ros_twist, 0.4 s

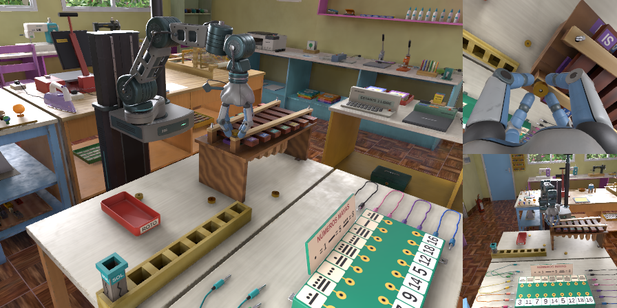R 606 -74 257, 0 0 -100, 19 98 0, 35, tips 0 -27 157, 27 0 157, 0 27 157, -28 0 157. Base. Camera 1201 -846 642, -56 71 -44, 77 63 5

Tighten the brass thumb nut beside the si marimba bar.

twist: {linear: {x: -0.001, y: 0.000, z: 0.000}, angular: {x: 0.00, y: -0.01, z: 2.08}}
gripper: {position: 0.035}
thumb: {thumb_x: 0.000, thumb_y: 0.000, thumb_z: 0.000}
index: {index_x: 0.000, index_y: 0.000, index_z: 0.000}
middle: {middle_x: 0.000, middle_y: 0.000, middle_z: 0.000}
ring: {ring_x: 0.000, ring_y: 0.000, ring_z: 0.000}
cmd_vel: {linear: {x: 0.000, y: 0.000}, angular: {z: 0.000}}
